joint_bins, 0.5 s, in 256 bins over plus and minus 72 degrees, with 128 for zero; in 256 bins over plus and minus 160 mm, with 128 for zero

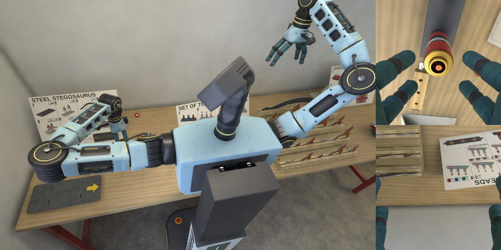R joints 7 140 24 86 144 -115 -73, 328 -341 532, 0 0 -100, 0 100 0, 112, tips 19 -66 131, 19 66 131, -19 66 131, -19 -66 131. L joints 47 105 -49 133 -83 82 44, 320 376 176, 0 0 -100, 97 23 0, 46, tips 18 32 131, 19 -31 131, -19 -31 131, -19 31 131. Torso joints 777. Base. Camera -313 217 922, 66 -17 -74, -20 -98 5

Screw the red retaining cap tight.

128 128 128 128 128 128 128 255 128 128 128 128 128 128 128 128 128 128 128 128 128 128 124 129 126 125 209 106 128 128 128 128 128 128 128 128 128 128 128 128 128 128 128 128
